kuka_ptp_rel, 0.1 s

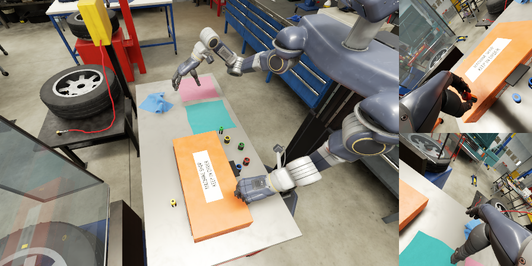R joints 66 61 -49 107 54 -98 15, 477 -345 272, 0 0 -100, 100 0 0, 96, tips 15 -12 123, 21 106 124, 4 106 125, -13 107 122, -28 104 102. L joints -41 12 55 132 9 -105 -26, 387 199 160, 1 0 -100, -97 26 -2, 12, tips 15 -32 124, 23 -61 125, 5 -57 125, -10 -43 56, -22 -42 51. Torso joints 625. Base. Camera 609 397 817, -16 -61 -77, -97 26 -1

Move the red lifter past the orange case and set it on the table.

L: PTP_REL {A1 0.29, A2 -6.66, A3 1.35, A4 1.85, A5 6.03, A6 2.04, A7 1.17}
L: GRIP(0.0)
